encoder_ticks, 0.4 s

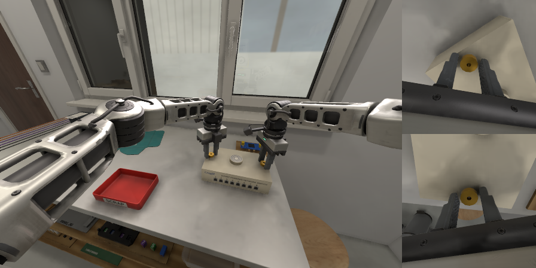R joints 105 13 -120 55 -62 77 106, 579 -121 82, 0 0 -100, 94 33 0, 34. L joints 97 9 -105 47 -76 85 -100, 586 90 82, 0 0 -100, 67 -74 0, 34. Torso joints 326. Base. Camera 128 22 427, 85 21 -48, 24 -97 0
3239,2191,678,2671,1344,2926,3249,34,3153,2145,856,2585,1188,3014,905,34,326,0,0,2048

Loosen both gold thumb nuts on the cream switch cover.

3268,2172,606,2673,1412,2896,3708,17,3154,2146,852,2587,1192,3010,424,17,327,0,0,2048
